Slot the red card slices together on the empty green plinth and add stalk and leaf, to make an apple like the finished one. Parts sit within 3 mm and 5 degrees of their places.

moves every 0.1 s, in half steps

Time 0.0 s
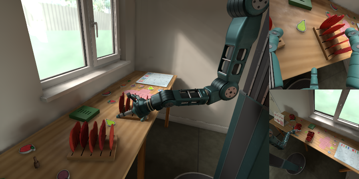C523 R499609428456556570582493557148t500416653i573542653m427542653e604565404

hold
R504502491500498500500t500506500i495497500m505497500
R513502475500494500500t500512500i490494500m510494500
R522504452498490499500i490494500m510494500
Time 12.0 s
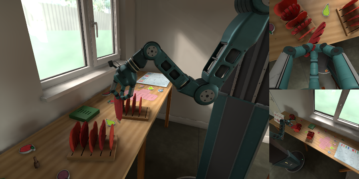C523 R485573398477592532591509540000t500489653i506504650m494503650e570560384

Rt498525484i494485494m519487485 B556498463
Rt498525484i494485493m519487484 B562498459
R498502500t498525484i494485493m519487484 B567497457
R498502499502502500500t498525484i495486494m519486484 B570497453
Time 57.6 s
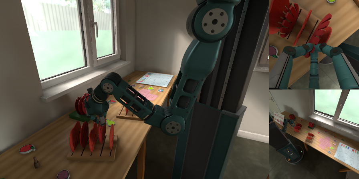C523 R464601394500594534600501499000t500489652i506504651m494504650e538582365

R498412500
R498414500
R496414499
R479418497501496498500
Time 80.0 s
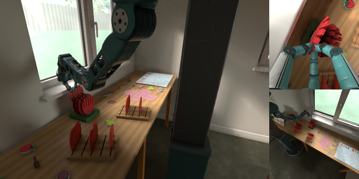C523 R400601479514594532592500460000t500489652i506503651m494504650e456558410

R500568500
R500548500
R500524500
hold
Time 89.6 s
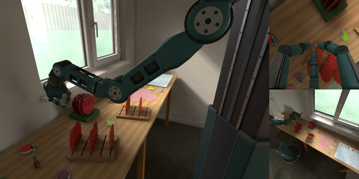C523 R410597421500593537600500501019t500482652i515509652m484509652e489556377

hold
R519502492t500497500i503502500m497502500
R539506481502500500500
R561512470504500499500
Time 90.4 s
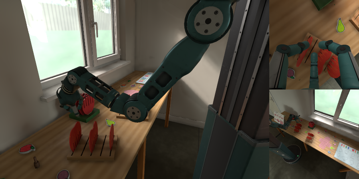C523 R431601412499591541600500501026t500479652i518511652m481511653e508572368

R595530458508502498500
R581540461510502498500
R564550465512502499500
R541546474512502499500
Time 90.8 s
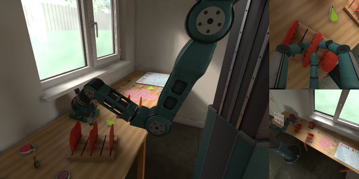C523 R449608404500588548600500500026t500479652i518511652m481511653e526581361

R525534482510502500500
R512518491
hold
hold
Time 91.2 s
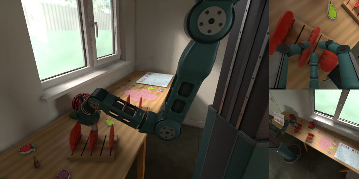C523 R452613401500586552600500499026t500479652i518511652m481511653e532582358

hold
R498520500
R498538500
R500544500
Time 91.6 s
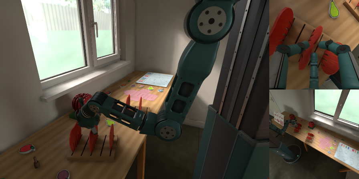C523 R452618401501586551600500499026t500479652i518511652m481511653e532582358

R500538498
R500524498
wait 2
R500500500t500502500i498499500m503499500
Rt500505500i496498500m504497500
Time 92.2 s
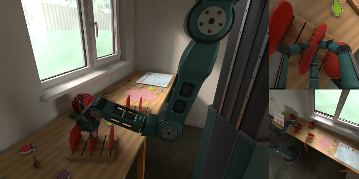C523 R452622401500586551600500499025t500479652i518510652m482511653e533582358

hold
Rt500505500i496498500m505497500
Rt500505500i496498500m505497500
Ri496498500m505497500
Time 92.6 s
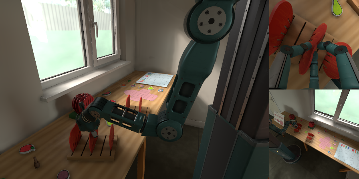C523 R452622401501586551600500499014t500485652i514508652m487508653e533582358

Rt500505500i496497500m505497500
Rt500505500i496497500m505497500
Rt500499500i495497500m501499500
Rt500499500i495497500m500500499
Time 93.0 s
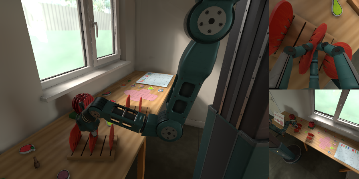C523 R452622401500586551600500499007t500488653i510506653m490506654e533582358

Rt500499499i494497499
Rt500506497i494497496m507496496
Rt500516492i484491488m519489489
Rt500524486i475486479m527484479
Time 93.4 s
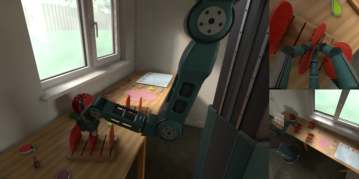C523 R452622401501586551600500499002t500488652i506504652m493504651e533582358

Rt500525485i473484477m527484478
hold
Rm527484477
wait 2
R500480500
R500456500
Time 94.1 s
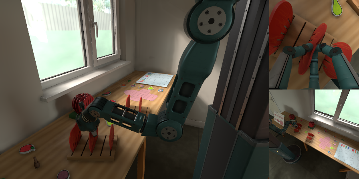C523 R452621401501586551600500499000t500489652i506503651m494503651e533582358

R500432500
R500418500
R500410500
R500408500
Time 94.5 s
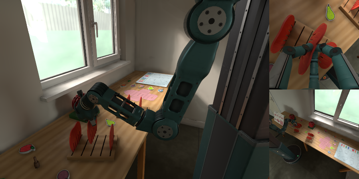C523 R452605401500586551600501499000t500489652i506503651m494503651e529582359

R500408500
R498410500
R487416499501490494500
R476426495499478488500
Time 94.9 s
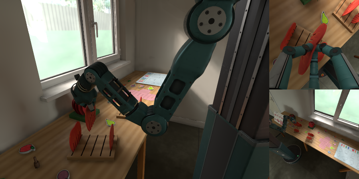C523 R451586401500586551600499502000t500489652i506503651m494503651e519578361

R463452492498464482500
R453478490497456478500
R448494487499450478500
R447494485497448480500
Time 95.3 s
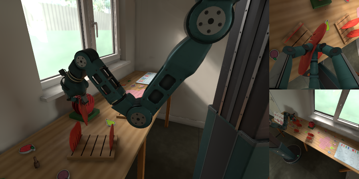C523 R442580399497586550594485531000t500489652i506503651m494503651e507573364

R449494483496448482500
R451492483494446485500
R450492479493446489500
R450492479494446493500
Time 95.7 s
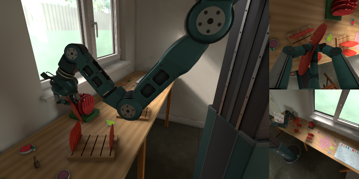C523 R431578395488589545573477564000t500489652i506503651m494503651e499567368

R449492475493446496500
R451492472491446498500
R452492470490446500500
R456494469490446502500
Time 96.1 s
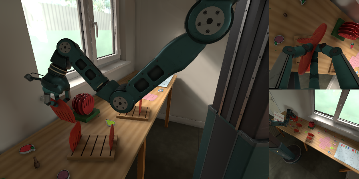C523 R421577389475591533542480588000t500489652i506503651m494503651e493561371

R457492467489446505500
R458492462486446509500
R460492460484446512500
R464494459485448514500
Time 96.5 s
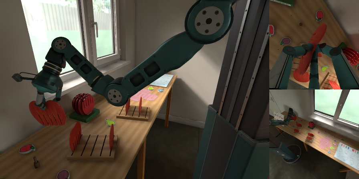C523 R411575380461591512506489599000t500489652i506503651m494503651e488556374

R469494462485454514500
R473494465485458516500
R482496473489468513500
R487498480492478508500
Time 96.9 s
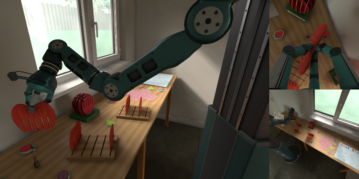C523 R405574372451587490476498597000t500489652i506503651m494503651e486552376

R493498489495490503500
hold
hold
hold
B501500497
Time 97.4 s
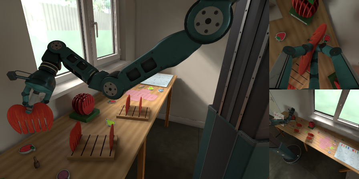C523 R405574371451586485472500596000t500489652i506503651m494503651e485551377

B504500489
B509500477
R499502502 B514500465
R497502505 B519499456
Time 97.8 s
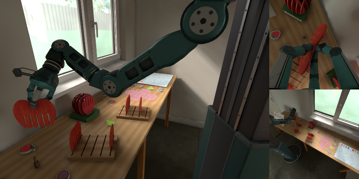C523 R403574382450586489479500598000t500489652i506503651m494503651e483551382

B522499447
B525499440
R500500502 B528499434
B529499429
